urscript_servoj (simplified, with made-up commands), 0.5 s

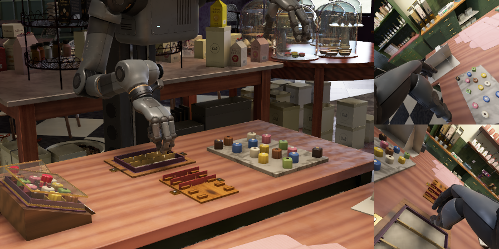R joints -11 16 10 117 14 -65 6, 491 -406 62, 11 -1 -99, 98 -17 11, 14, tips 17 31 124, 25 62 124, 6 62 125, -13 40 66. L joints 90 41 -65 84 -117 82 -117, 604 -33 329, 0 0 -100, -100 0 0, 96, tips 17 13 122, 29 -106 123, 6 -107 125, -18 -107 121. Torso joints 752. Camera 1509 -1359 506, -67 69 -27, 72 70 -1
right: servoj([-0.1876, 0.2803, 0.1676, 2.0424, 0.2513, -1.1412, 0.1074])
right: rq_move(217)
right: set_thumb([0.017, 0.031, 0.124])
right: set_index([0.025, 0.062, 0.124])
right: set_middle([0.006, 0.062, 0.125])
right: set_ring([-0.013, 0.040, 0.066])
left: servoj([1.5767, 0.7069, -1.1370, 1.4734, -2.0361, 1.4372, -2.0493])
left: rq_move(0)
left: set_thumb([0.017, 0.013, 0.122])
left: set_index([0.029, -0.106, 0.123])
left: set_middle([0.006, -0.107, 0.125])
left: set_ring([-0.018, -0.107, 0.121])
set_torso([0.752])

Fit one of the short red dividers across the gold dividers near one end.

right: servoj([0.1731, 0.3750, 0.1501, 1.6308, 0.2743, -1.0981, 0.1223])
right: set_thumb([0.017, 0.032, 0.124])
right: set_ring([-0.013, 0.040, 0.067])
left: servoj([1.5765, 0.7057, -1.1373, 1.4708, -2.0359, 1.4367, -2.0504])
